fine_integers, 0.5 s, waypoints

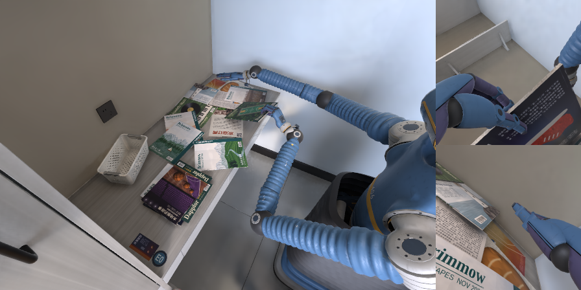R 1030 -602 800, 40 3 -92, 91 6 40, 31, tips 62 120 84, 27 161 111, 4 172 117, -18 160 116. L 673 -356 873, 87 -33 -35, -33 13 -93, 3, tips 16 -32 147, 20 -50 140, 5 -50 140, -10 -50 135. Camera 433 611 1643, 34 -58 -74, -87 -50 -1
103046,-60239,79983,19371,20680,4378,3117,6191,12033,8379,2719,16082,11104,435,17217,11748,-1769,16006,11599,67299,-35616,87298,-12242,17809,-12283,275,1595,-3199,14655,1986,-4999,14008,532,-4950,13963,-1043,-4974,13485

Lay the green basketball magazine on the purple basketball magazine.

103057,-60209,79457,19406,20702,4354,3096,6196,12041,8381,2744,16018,11165,420,17166,11780,-1802,16350,11148,72201,-33322,98499,-13176,19229,-10860,48,1919,-6655,13926,1673,-2258,12724,552,-3515,13478,-1044,-4737,13487
